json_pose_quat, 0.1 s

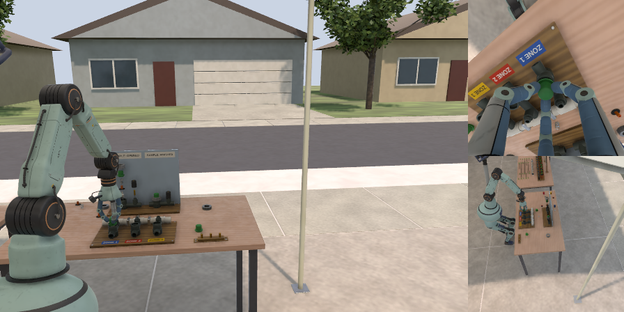R 383 -83 87, 0 0 -100, 86 50 0, 22, tips 0 -19 147, 16 9 147, -17 9 147. Base. Camera -1051 -534 685, 97 -4 -23, -4 -100 -1
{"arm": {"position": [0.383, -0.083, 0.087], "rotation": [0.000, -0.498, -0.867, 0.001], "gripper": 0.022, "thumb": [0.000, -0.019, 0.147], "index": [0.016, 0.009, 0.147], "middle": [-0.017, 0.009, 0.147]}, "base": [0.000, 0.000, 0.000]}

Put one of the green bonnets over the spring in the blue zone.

{"arm": {"position": [0.383, -0.080, 0.086], "gripper": 0.007, "thumb": [0.000, -0.015, 0.145], "index": [0.011, 0.006, 0.145], "middle": [-0.011, 0.006, 0.144]}}
